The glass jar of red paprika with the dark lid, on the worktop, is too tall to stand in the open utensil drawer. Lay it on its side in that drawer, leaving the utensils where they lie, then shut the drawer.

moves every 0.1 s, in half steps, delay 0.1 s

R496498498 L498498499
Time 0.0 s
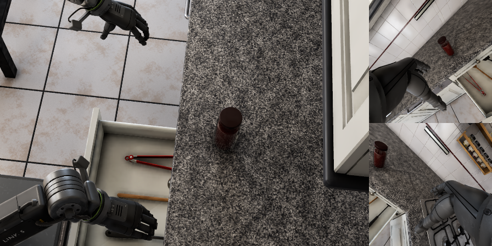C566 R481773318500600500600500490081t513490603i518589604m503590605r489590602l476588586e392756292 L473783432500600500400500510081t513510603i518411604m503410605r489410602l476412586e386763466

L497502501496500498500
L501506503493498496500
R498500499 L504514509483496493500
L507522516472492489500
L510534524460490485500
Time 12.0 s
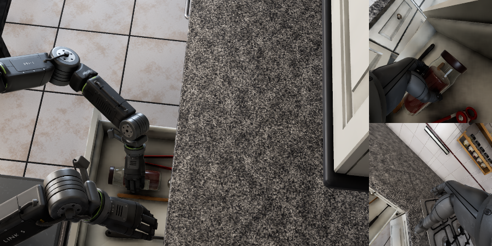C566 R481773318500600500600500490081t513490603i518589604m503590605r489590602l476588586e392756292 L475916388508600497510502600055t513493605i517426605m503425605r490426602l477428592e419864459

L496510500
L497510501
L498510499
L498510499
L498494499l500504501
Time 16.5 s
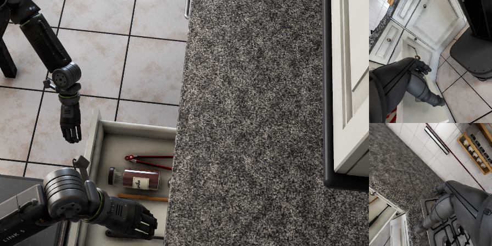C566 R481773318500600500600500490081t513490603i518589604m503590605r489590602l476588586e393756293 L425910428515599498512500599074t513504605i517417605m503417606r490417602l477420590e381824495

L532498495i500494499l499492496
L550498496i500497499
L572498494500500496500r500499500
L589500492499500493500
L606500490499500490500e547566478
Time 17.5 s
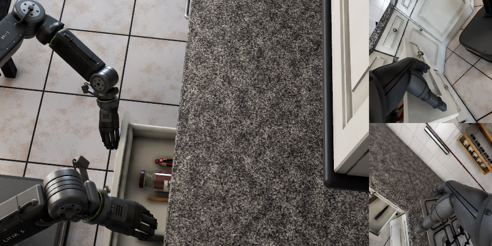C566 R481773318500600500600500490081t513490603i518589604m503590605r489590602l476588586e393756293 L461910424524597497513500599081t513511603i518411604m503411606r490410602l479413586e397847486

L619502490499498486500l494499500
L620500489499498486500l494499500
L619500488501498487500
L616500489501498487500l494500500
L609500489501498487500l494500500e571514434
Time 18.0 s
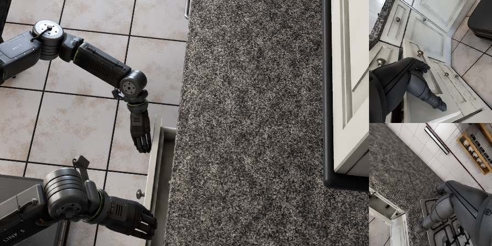C566 R481773318500600500600500490081t513490603i518589604m503590605r489590602l476588586e393756293 L487911422533594496513500599081t513511603i518411604m503411606r490410602l477412585e411856473

L597500490500498488500
L580500492500498491500
L563498494
L546498496
L533498498l496499499
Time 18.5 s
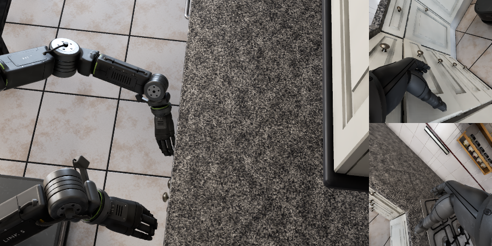C566 R481773318500600500600500490081t513490603i518589604m503590605r489590602l476588586e392756293 L505911420538592496513500599081t513511603i518411604m503411606r490410602l473413587e423857460

L522498498l501499499
L514498499
Ll498499499
L503500499
L493500501
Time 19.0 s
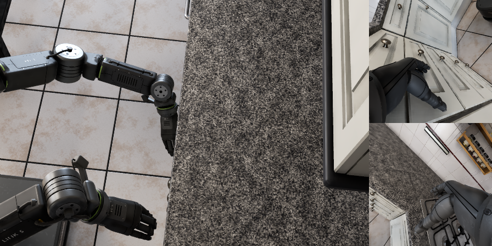C566 R481773318500600500600500490081t513490603i518589604m503590605r489590602l476588586e393756293 L508911420539592495513500599081t513511603i518411604m503411606r490410602l480413586e425857457

L479496500l494498499
L458490502l493498499
L434484504
L411480508l500498499
L399478508
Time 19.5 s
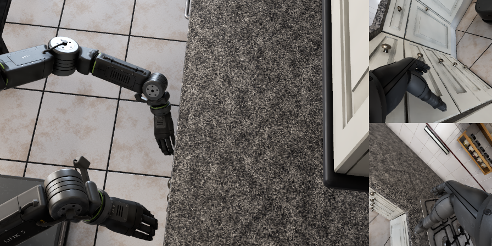C566 R481773318500600500600500490081t513490603i518589604m503590605r489590602l476588586e392756292 L499909421539592496512499599081t513511603i518411604m503411606r490410602l474413586e417857467

L400478507l502499499e430474573
L409480504
L430484503
L449490502
L472494501
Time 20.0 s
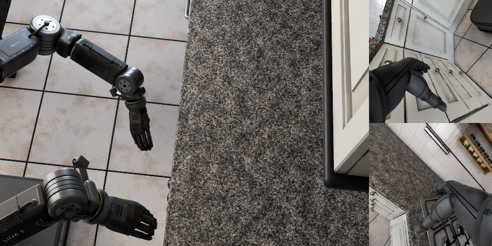C566 R481773318500600500600500490081t513490603i518589604m503590605r489590602l476588586e393756293 L482905422539592496512499599081t513511603i518411604m503411606r490410602l476412586e405852480

hold
hold
hold
hold
hold
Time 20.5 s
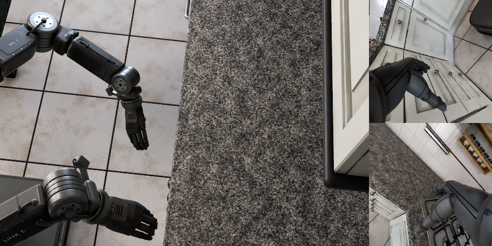C566 R481773318500600500600500490081t513490603i518589604m503590605r489590602l476588586e393756293 L480905422539592496512499599081t513511603i518411604m503411606r490410602l476412585e404851480

hold
hold
hold
hold
hold
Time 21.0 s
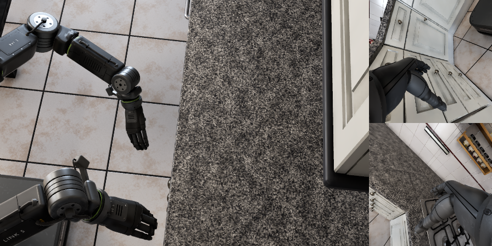C566 R481773318500600500600500490081t513490603i518589604m503590605r489590602l476588586e393756293 L480905422539592496512499599081t513511603i518411604m503411606r490410602l476412585e404851480

hold
hold
hold
hold
hold
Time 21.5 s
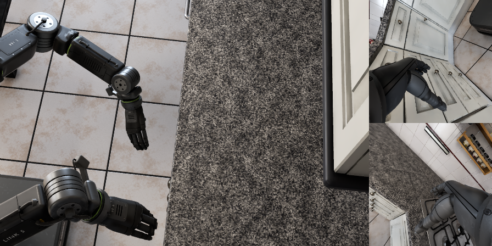C566 R481773318500600500600500490081t513490603i518589604m503590605r489590602l476588586e393756293 L480905422539592496512499599081t513511603i518411604m503411606r490410602l476412585e404851480

hold
hold
hold
hold
hold
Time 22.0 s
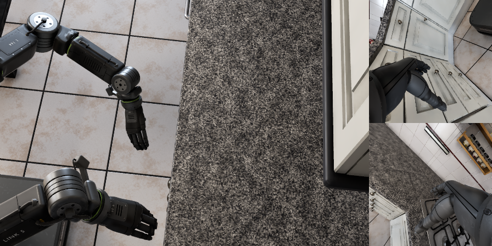C566 R481773318500600500600500490081t513490603i518589604m503590605r489590602l476588586e393756293 L480905422539592496512499599081t513511603i518411604m503411606r490410602l476412585e404851480

hold
hold
hold
hold
hold
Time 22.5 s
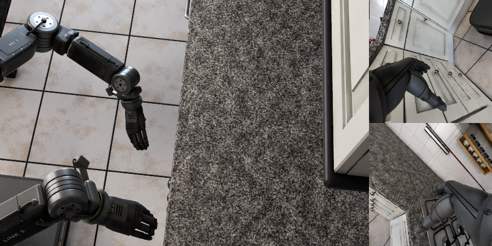C566 R481773318500600500600500490081t513490603i518589604m503590605r489590602l476588586e393756293 L480905422539592496512499599081t513511603i518411604m503411606r490410602l476412585e404851480

hold
hold
hold
hold
hold
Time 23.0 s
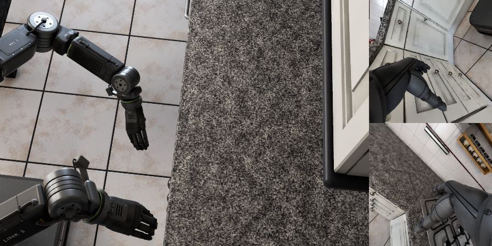C566 R481773318500600500600500490081t513490603i518589604m503590605r489590602l476588586e393756293 L480905422539592496512499599081t513511603i518411604m503411606r490410602l476412585e404851480

done
